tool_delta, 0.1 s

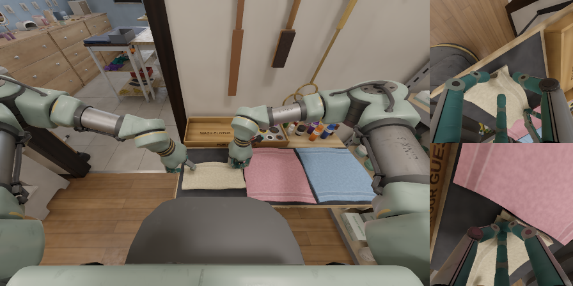R 94 518 330, 0 100 0, 0 0 -100, 0, tips 0 -3 147, 5 5 146, -5 5 147. L -118 491 312, 21 96 21, -6 -20 98, 46, tips 0 31 146, 27 -16 146, -27 -15 146. Base. Head 0 49. Camera 541, 0 75 66, 100 0 0

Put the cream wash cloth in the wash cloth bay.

R500500501500500500544t500529478i467480468m534479466 L504503499497484497501t500500500i500500500m500500500 B500500500
